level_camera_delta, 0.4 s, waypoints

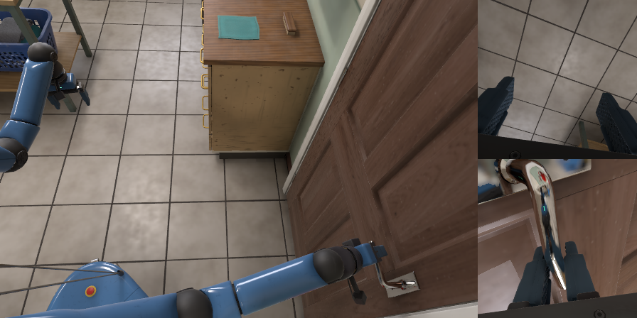R 438 813 219, 83 49 28, -49 87 -7, 20. L -547 891 766, 1 100 4, -97 2 -22, 94. Camera 1828, 6 85 52, 100 -7 0

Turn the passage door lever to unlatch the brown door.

R501549483450501499480 L501500500500500500500
